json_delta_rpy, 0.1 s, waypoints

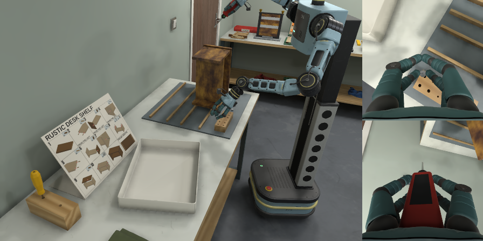R 457 -438 514, 74 -6 -67, 8 100 0, 35, tips 19 -27 129, 19 24 129, -19 25 130, -19 -24 130. L 564 261 113, 62 9 -78, 14 -99 0, 0, tips 19 5 131, 19 -8 131, -19 -13 130, -19 14 131. Base. Camera 711 1585 869, 2 -86 -52, -100 -3 1

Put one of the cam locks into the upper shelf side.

{"right": {"position": {"x": -0.6, "y": 0.5, "z": 0.9}, "grip": 0.18, "thumb": {"thumb_x": -0.8, "thumb_y": 31.0, "thumb_z": -13.7}, "index": {"index_x": -1.0, "index_y": -45.1, "index_z": -29.0}, "middle": {"middle_x": -1.0, "middle_y": -43.9, "middle_z": -26.0}, "ring": {"ring_x": -1.0, "ring_y": 44.0, "ring_z": -28.0}}, "left": {"position": {"x": -39.1, "y": -31.2, "z": 90.0}, "rotation": {"roll": -0.8, "pitch": 0.0, "yaw": -16.1}, "thumb": {"thumb_x": 0.0, "thumb_y": -2.0, "thumb_z": -1.0}, "index": {"index_x": 0.0, "index_y": 3.9, "index_z": -1.4}, "middle": {"middle_x": 0.0, "middle_y": 4.3, "middle_z": -1.5}, "ring": {"ring_x": 0.0, "ring_y": -4.4, "ring_z": -1.4}}, "base": {"forward": -0.4, "left": 0.4, "turn_left": 0.0}}
